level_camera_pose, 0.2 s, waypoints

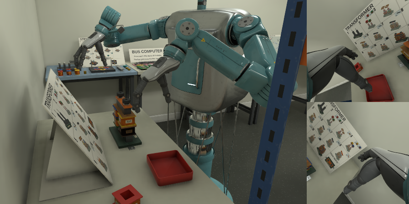R -256 190 985, 0 100 0, -80 0 -60, 96, tips 15 -12 123, 21 105 124, 4 106 125. L 2 234 641, 0 100 0, 81 0 58, 96, tips 15 12 123, 21 -105 124, 4 -106 125. Base. Camera 451, 1 34 94, 100 -2 0
R436547496500600500420500440096t500500500i500500500m500500500 L501558410500600500581500558096t500500500i500500500m500500500 B500500500

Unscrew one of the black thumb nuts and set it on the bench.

R441548497500600500427500432081t500511501i500488501m500488500 L498558414500600500587500548081t500489501i500512501m500512500
